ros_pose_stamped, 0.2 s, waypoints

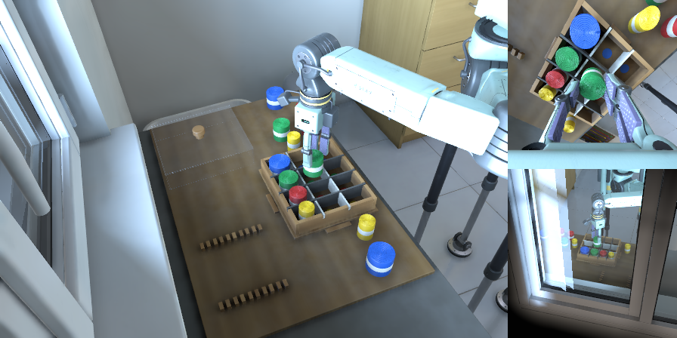R 605 -82 123, 0 0 -100, -82 -57 0, 43. Base. Camera 950 540 781, -22 -68 -70, -93 37 -7
pose: {position: {x: 0.6052, y: -0.0817, z: 0.1233}, orientation: {x: -0.887, y: 0.462, z: 0.000, w: 0.001}}
gripper: {position: 0.0425}
base: {forward: 0.0000, left: 0.0000, turn_left: 0.000}

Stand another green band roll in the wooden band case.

pose: {position: {x: 0.6056, y: -0.0818, z: 0.0785}, orientation: {x: -0.887, y: 0.462, z: 0.000, w: 0.001}}
gripper: {position: 0.0344}
base: {forward: -0.0005, left: 0.0001, turn_left: 0.000}
